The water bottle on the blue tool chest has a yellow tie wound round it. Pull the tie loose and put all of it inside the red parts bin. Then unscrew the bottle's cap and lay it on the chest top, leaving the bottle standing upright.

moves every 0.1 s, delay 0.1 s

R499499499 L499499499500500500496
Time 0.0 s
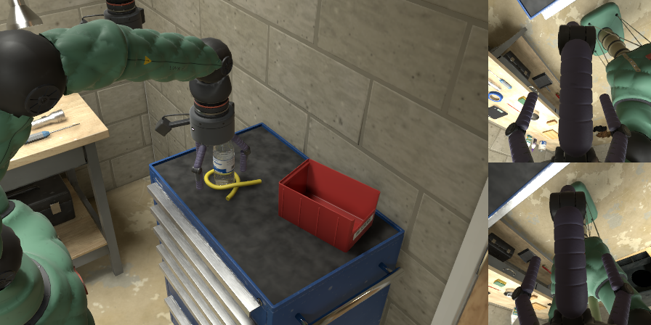C537 R483650444500600500555500417102e431562378 L429634528500600500555500416102e349557493

L501504503500501500500
L506512509500503499487
L512523518500507498500
L518534526500510497491
L522542532499511497500
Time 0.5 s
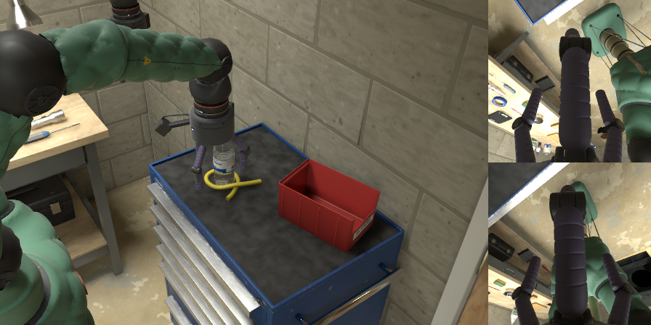C537 R483650444500600500555500416102e431562378 L432640532501600500550499414087e352559496

L523546535499512496489
L524547536500513496500
L524548535500513496490
L523550533500513496500
L522552531500513496491
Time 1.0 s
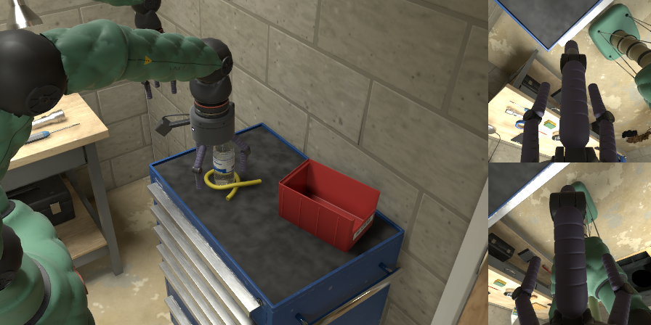C537 R483650444500600500555500416102e431562378 L444661548506600497532495406063e367569507

R499498499 L521554527500513495500
L521556524500513495492
L519558520500513495500
L517559517500513496494
L516559514500513496500
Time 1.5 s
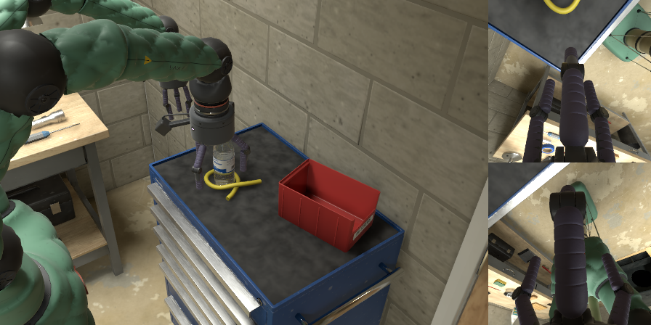C537 R483650444500600500555500416102e431562378 L453687559510599493512492401045e380585519

L515559512501512496497
L513552510501511496500
L510541507500508496500
L506524505500505497500
L503511502
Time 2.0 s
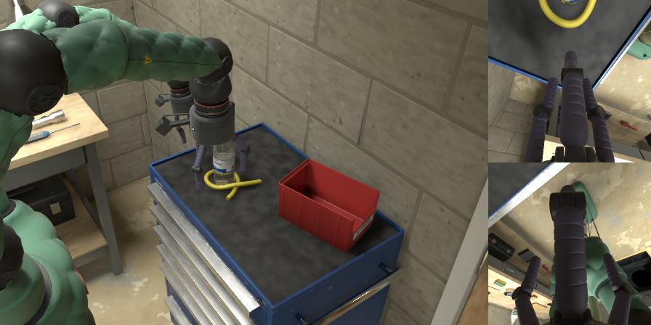C537 R483650444500600500555500416102e431562378 L460711564514599490495491401039e390603526

L500502500501501499500
hold
hold
hold
hold
L499498498
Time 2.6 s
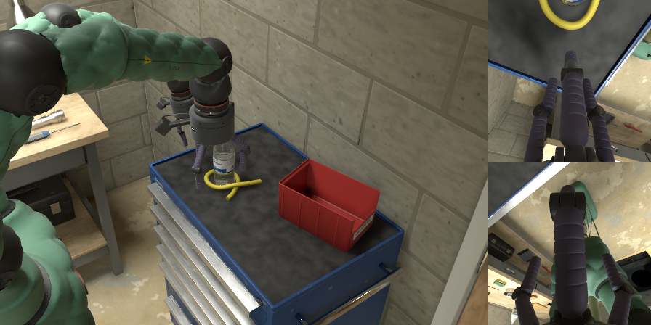C537 R483650444500600500555500416102e431562378 L460713565515598490493491401039e390606527

L499496498
hold
hold
L499498498
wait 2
L503506497500500501500
L507515494501501501500
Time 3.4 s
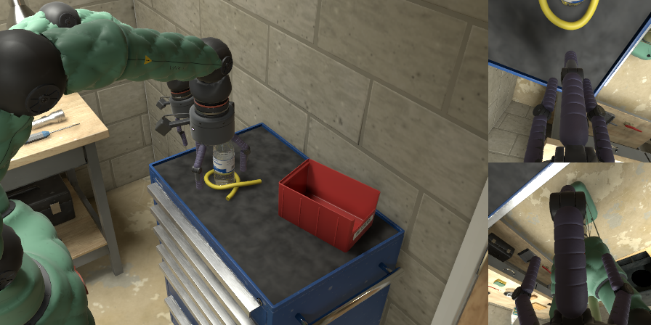C537 R483650444500600500555500416102e431562378 L460712564515598490493491401039e390605527

L513526491501501502500
L516532489502501502500
L517536488501501502500
L516537489501501501500
L512534492
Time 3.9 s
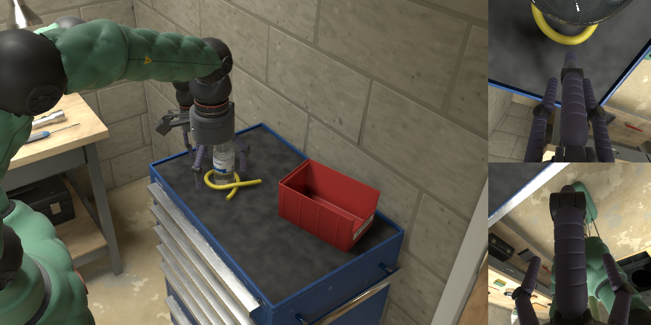C537 R483650444500600500555500416102e431562378 L467726560512599491492492401039e399618526

L508531493501500500500
L505525495
L502519497
L501510498
hold
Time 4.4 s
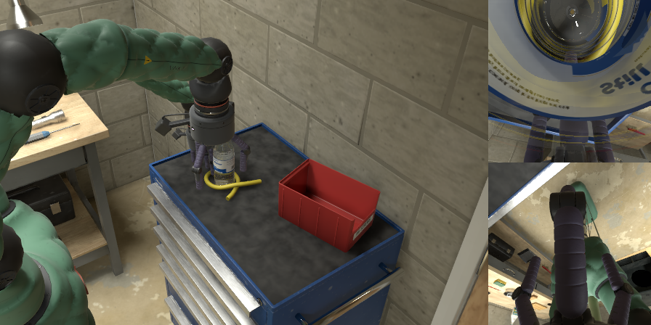C537 R483650444500600500555500416102e431562378 L470739558511599492492493401039e402627526

L499499499
L499499499500500500461
hold
hold
hold
hold
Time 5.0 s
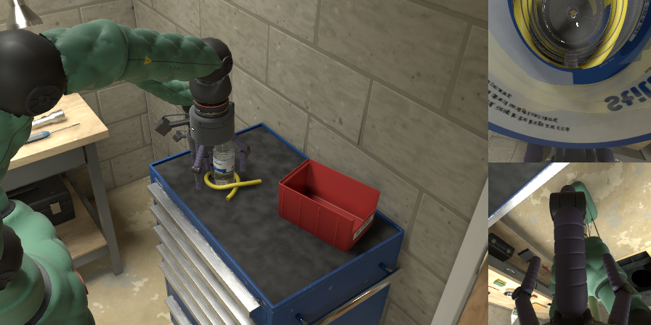C537 R483650444500600500555500416102e431562378 L470740558511599492492493401038e403627526

hold
hold
L499498499
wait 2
L490496505
L481494511
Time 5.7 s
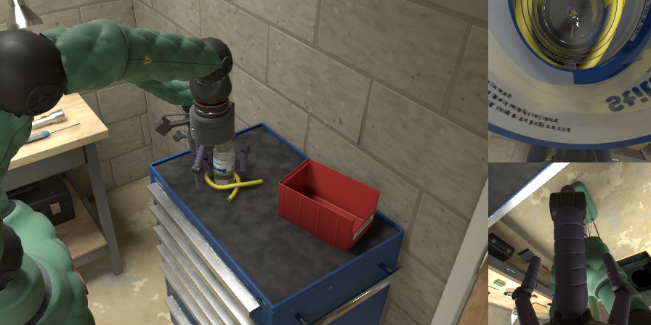C537 R483650444500600500555500416102e431562378 L470740558511599492492493401017e403627526

L471491518
L466487521
L462482523
L461475523
L463468522501501500500
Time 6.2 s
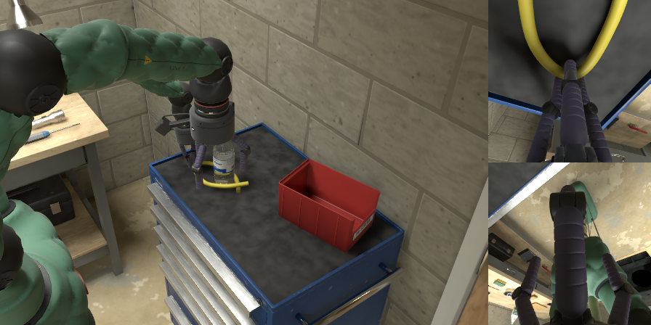C537 R483650444500600500555500416102e431562378 L457735568512599492492493401017e392619531

L466460520501502499500
L476450514503503498500
L486442508504504496500
L498436499505506495500
L505434491506506494500
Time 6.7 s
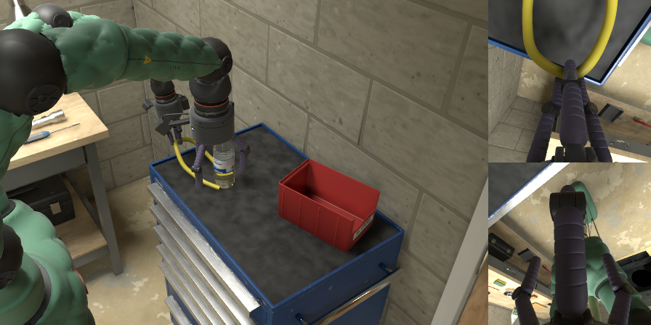C537 R483650444500600500555500416102e431562378 L446718575514599495488497401017e382606531

L510436481506507494500
L512439474506507494500
L514443467506507494500
L515445462506506494500
L515447459506506493500
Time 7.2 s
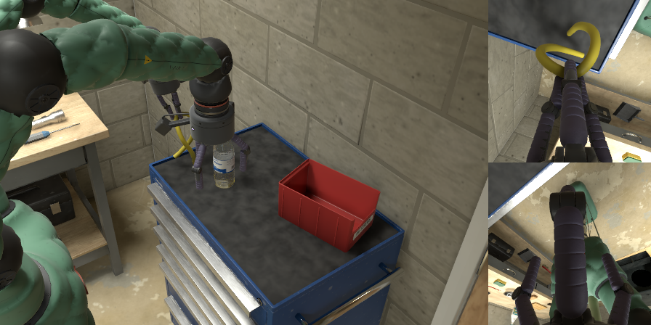C537 R483650444500600500555500416102e431562378 L450688565525597503477509403016e373581518

L515447458506507493500
L515448458506507493500
L516449459506507494500
L519449460506507494500
L523451460506507493500
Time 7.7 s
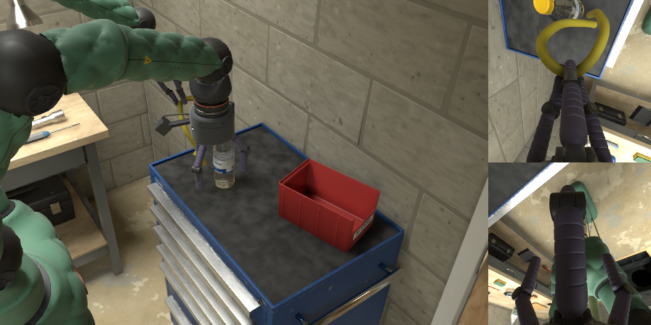C537 R483650444500600500555500416102e431562378 L456667549534593510470520407016e366570507

L530455461507507493500
L537460462507508492500
L545466465507508492500
L551472468507508492500
L557481472507508492500
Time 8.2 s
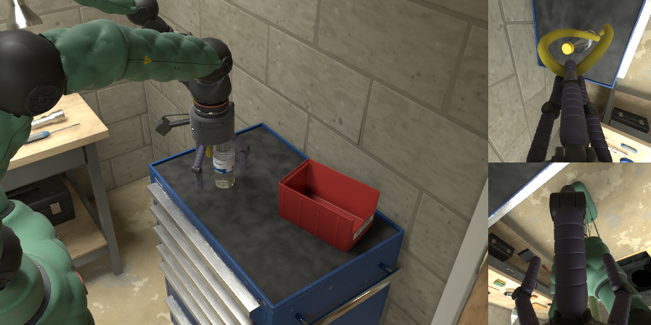C537 R483650444500600500555500416102e431562378 L473647530547587515462535414016e366564496

L561488477508508492500
L563495481507507492500
L564499483507507492500
L563501485506506492500
L564501485507506492500
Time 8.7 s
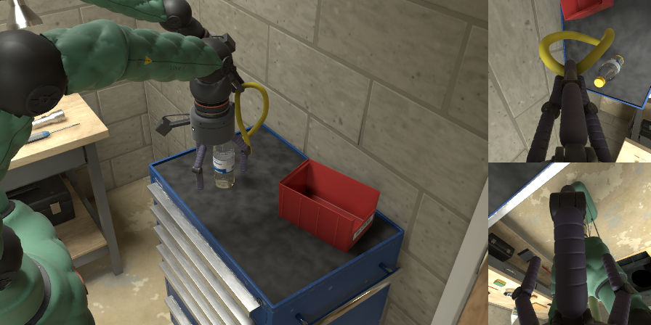C537 R483650444500600500555500416102e431562378 L501643519558580518457548424016e385570494

L564501486507506493500
L564501486507507493500
L563501487507507493500
L563501486507507492500
L562501486507506492500
